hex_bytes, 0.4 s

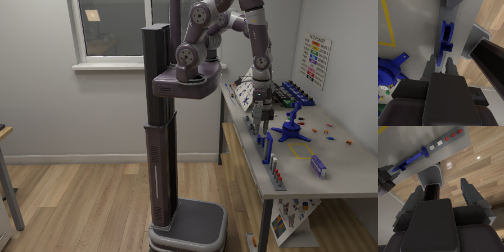R 272 469 1101, 0 100 0, -24 0 -97, 94. L 350 644 1314, 0 100 0, -100 0 -2, 28. Base. Camera 725, 0 42 91, 100 1 0

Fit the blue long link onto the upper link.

8008008008008008000007F97FC80F800800800B29800800800
